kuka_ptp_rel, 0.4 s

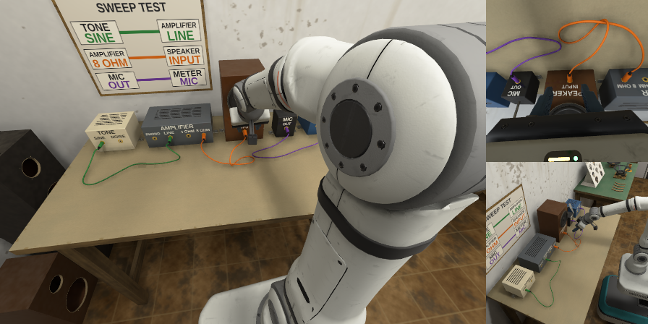R joints -2 -2 119 -18 28 19, 563 -19 952, 58 -13 -80, 11 99 -8, 51. Torso joints 294. Base. Camera 4 131 1331, 71 -17 -68, -23 -97 0

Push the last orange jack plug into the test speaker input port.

PTP_REL {A1 -0.20, A2 -3.48, A3 0.59, A4 1.57, A5 2.86, A6 -1.78}
